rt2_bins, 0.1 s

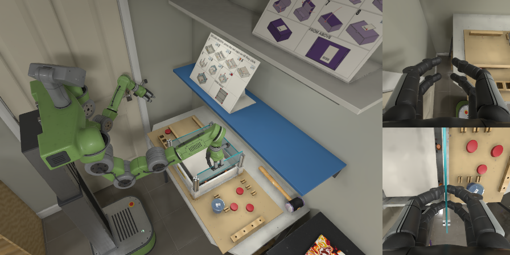R 599 -333 221, 2 -3 -100, 1 -100 3, 0, tips 18 -7 146, 18 6 146, -18 6 146, -18 -7 146. L 543 400 229, 64 0 -77, 1 -100 0, 18, tips 18 17 147, 18 -17 147, -18 -17 146, -18 17 146. Base. Camera 116 -908 1240, 36 62 -70, 86 -51 0

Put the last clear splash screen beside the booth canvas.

0 128 128 120 128 129 128 255 128 128 128 128 128 128 128 128 128 128 128 128 128 128 128 128 128 128 218 128 128 128 128 128 128 128 128 128 128 128 128 128 128 128
